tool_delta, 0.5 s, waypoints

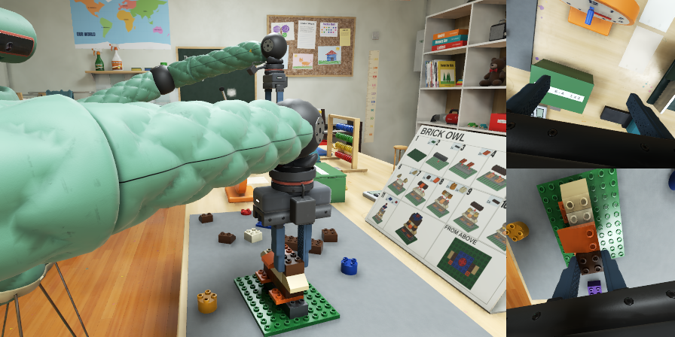R 58 262 499, 0 100 0, 94 0 34, 30. L 71 64 1204, 0 100 0, -26 0 97, 110. Camera 358, 0 22 98, 100 1 0

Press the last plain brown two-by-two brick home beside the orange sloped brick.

R500500498500500500515 L500500500
